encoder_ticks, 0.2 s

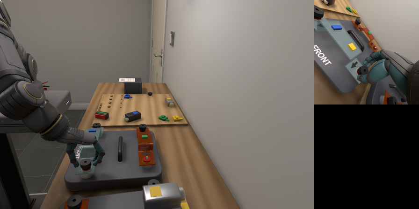R joints 78 38 19 91 33 46 -96, 365 -371 77, 0 -1 -100, 99 17 0, 33, tips 13 17 105, 20 62 105, 6 62 105. Torso joints 578. Base. Camera 484 -784 424, 14 91 -40, 99 -13 5
2933,2482,2269,3085,2425,2566,960,33,13,17,105,20,62,105,6,62,105,578,0,0,2048

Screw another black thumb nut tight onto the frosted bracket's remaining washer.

2897,2652,2290,2801,2265,2900,759,33,13,17,105,20,62,105,5,62,105,578,0,0,2048
